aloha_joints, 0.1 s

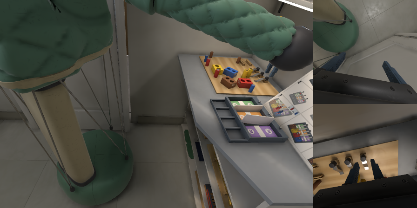R joints 54 64 -61 74 77 -83 56, 788 -696 854, -1 1 -100, -75 -66 0, 34. L joints -67 -12 23 138 17 -73 -25, 14 352 656, 0 0 -100, 0 100 0, 110. Torso joints 736. Base. Camera -295 -707 1306, 61 44 -65, 63 -77 7
[-1.162, -0.210, 0.404, 2.414, 0.303, -1.274, -0.445, 1.00, 0.940, 1.123, -1.063, 1.294, 1.347, -1.441, 0.973, 0.31, 0.736, 0.000, 0.000, 0.000]

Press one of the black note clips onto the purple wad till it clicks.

[-1.162, -0.210, 0.404, 2.414, 0.304, -1.273, -0.445, 1.00, 0.943, 1.113, -1.062, 1.281, 1.334, -1.429, 0.971, 0.31, 0.736, 0.000, 0.000, 0.000]
